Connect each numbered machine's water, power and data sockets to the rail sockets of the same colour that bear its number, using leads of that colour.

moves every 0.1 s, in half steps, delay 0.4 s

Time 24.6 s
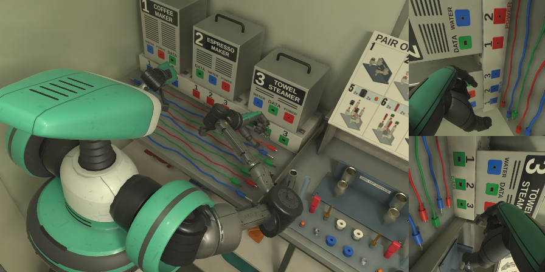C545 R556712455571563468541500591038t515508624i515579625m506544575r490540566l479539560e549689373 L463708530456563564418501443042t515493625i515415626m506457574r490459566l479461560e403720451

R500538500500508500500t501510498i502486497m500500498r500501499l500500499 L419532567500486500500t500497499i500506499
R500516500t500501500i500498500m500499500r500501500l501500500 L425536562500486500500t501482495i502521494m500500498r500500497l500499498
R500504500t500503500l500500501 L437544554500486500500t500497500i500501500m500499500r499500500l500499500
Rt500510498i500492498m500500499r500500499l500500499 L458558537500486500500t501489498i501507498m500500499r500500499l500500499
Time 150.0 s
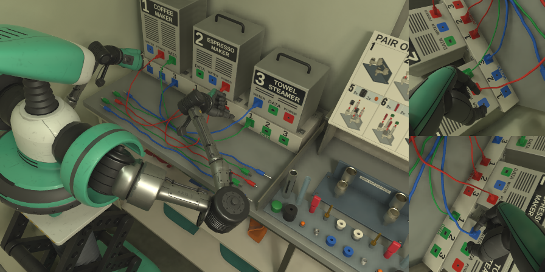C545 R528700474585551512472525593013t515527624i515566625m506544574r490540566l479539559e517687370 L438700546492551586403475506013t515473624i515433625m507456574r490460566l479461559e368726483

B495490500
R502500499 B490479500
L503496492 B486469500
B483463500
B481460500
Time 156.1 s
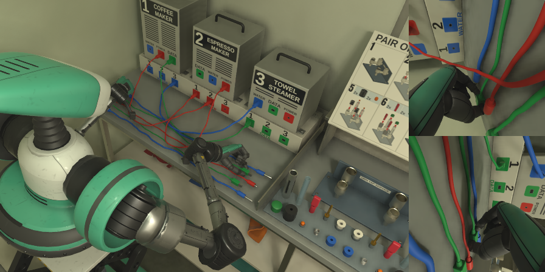C545 R543741447569564466545500590006t515531624i515561625m506544574r490540566l479539559e516711358 L418742549441564549436500423007t514468625i515436626m507456574r490460566l479461559e375730448

Rt502517494i503482493r500500497 Lt502482494i504520493m500500497r500500497l500500497
Rt502517494i503483493m500500497r500500497l501500497 Lt502479492i504523491l501500497
R500496500t502518494i503482493m500500497r500500497 L499498498m500500497r500500497
R500486500m500500497r500500497l501501498 L499490498t502480493m500500497r500500497l501499498
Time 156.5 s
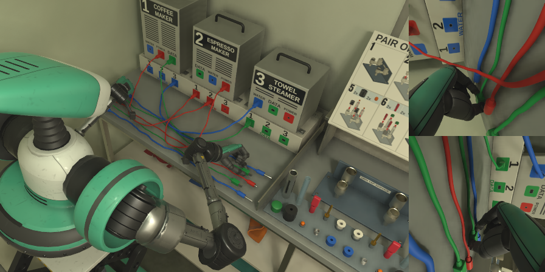C545 R543741447569564466545500590004t515532624i516559626m506544574r490540566l479539559e516711358 L418742549441564549436500423003t515466625i515439627m507456574r490460566l479461559e375730448

R500472500t502516495i503484494m500500497r500500497l500500498 L500474500t502482494i504521493m500500497l500500498
R498458501t501511497i502490497m500500497r500500497l500500498e511486506 L502456499t501487496i502515495m500500497r500500497l500500498
R498450501t501508498i501493498m500500497l500500498 L502450499t501490497i502512496m500500497l500500498
R498458501m500500497r500501497l500501498 L502456499m500500497r500499497l500499498
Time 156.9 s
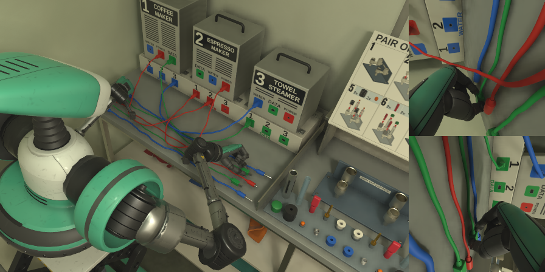C545 R543741447569564466545500590003t515534624i516558625m506544570r490540562l479539556e516711358 L418741549441564549436500423001t515464624i515440626m507456570r490460562l479461556e375730448

R498472501i501492497m500500497l500501498 L500472500m500500497l500499498
R500486500m500500497 L500486500
Lm500499498r499499499l500499499
Rr499502499l500501499
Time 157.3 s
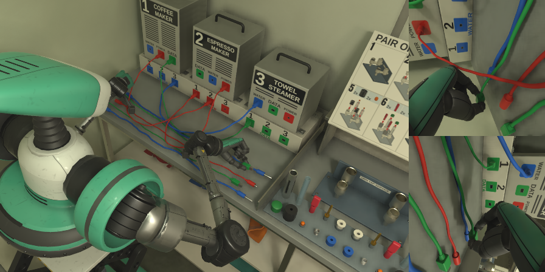C545 R543733447569564466545500590003t515533624i516559626m506544566r490540559l479540553e518709359 L418733549441564549436500423002t515465625i516440626m507456566r491460559l479460553e376729449

hold
Lr500499499
R497500499 L499498498
R490494489 L490492487
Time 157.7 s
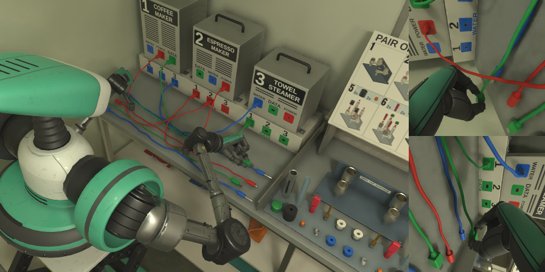C545 R543730447569564466545500589004t515533624i516558625m506544563r490542556l478541551e519708360 L418731549441564549436500423003t515465625i516440626m507455563r490459557l478459552e377729451

R480486476 L477486471
R464476455 L461478450
R450472440 L449472433
R443474430t502510497m500501500 L442474423t501487496i502514495r500499499
R441482426t502512497i502490497 L441480422t501485496i502516495
R448490436t502513496i502488496e502496466 L449488433t501483495i502518494
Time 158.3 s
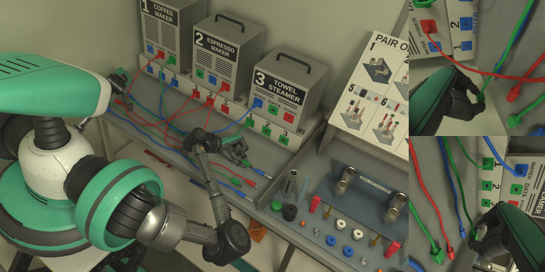C545 R541729445569564466545500590004t515533624i516558625m506544563r490543556l478542551e519708359 L416729546441564549436500423003t515465625i516440626m507455563r490458556l478459551e375730449

R462494452t502515495i502486495 L461492450t502481494i503519493
R481494478496500500500t502516494i502483494 L480496472498500501500t502480493i504521492
R497494499491496500500t502515495i502484494 L496498491499502503500t502481493l500499499
R509492518483488497500t502513496i502486495 L509498500499504507500t502487496i502515495
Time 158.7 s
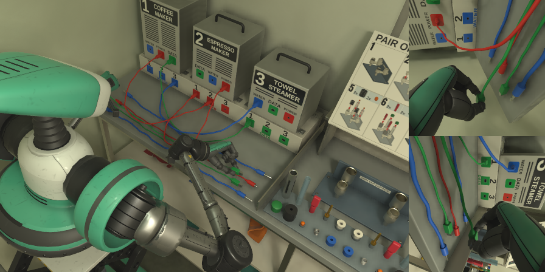C545 R530724432569564467544499590004t515533624i516559625m506545563r490543556l478542551e519708350 L405725532441564549436501423003t515465625i516440626m507455563r490457556l478459551e366732438

R515488526478482495500t501508498i501492498m500500499 L515494504498506510500t502490497i500512496
R517484532473478495500 L520492506497508512500
R518484534471476494500i501491497 L526490508498510514500
R520484533471476494500t502511497i502489496 L530488508499512516500
